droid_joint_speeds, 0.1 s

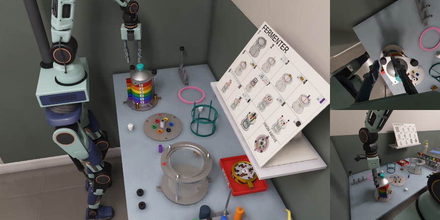R joints 6 9 32 131 -7 42 132, 339 135 239, 0 0 -100, 98 -21 0, 42. Torso joints 431. Base. Camera 235 -1204 1065, 15 73 -67, 98 -20 0

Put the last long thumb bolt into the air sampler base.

[-0.06, 0.54, 0.13, -0.76, -0.38, 0.34, -1.20, 0.70, 0.000, 0.000, 0.000, 0.00]
